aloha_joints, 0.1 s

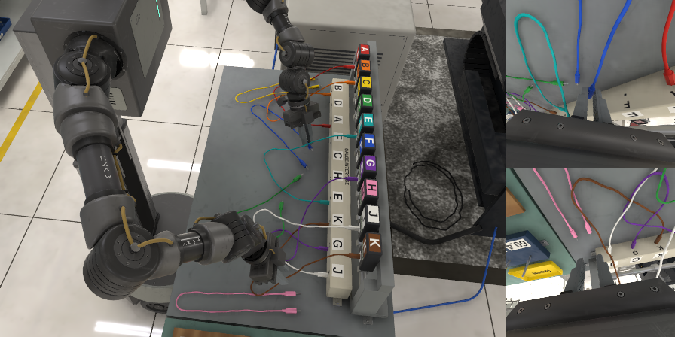R joints 73 68 -108 109 -32 -33 116, 507 -435 137, 50 0 -87, 0 100 0, 22. L joints 61 24 -94 84 -38 -23 79, 559 61 66, 30 -41 -86, 81 58 0, 11. Torso joints 929. Base. Camera 473 -879 1178, -6 59 -81, 99 11 1
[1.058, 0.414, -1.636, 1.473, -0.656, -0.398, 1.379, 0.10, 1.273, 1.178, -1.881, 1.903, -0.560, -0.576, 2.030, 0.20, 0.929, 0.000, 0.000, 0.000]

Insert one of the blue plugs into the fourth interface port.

[1.132, 0.511, -1.625, 1.670, -0.750, -0.430, 1.497, 0.00, 1.272, 1.178, -1.882, 1.902, -0.558, -0.575, 2.029, 0.20, 0.929, 0.000, 0.000, 0.000]
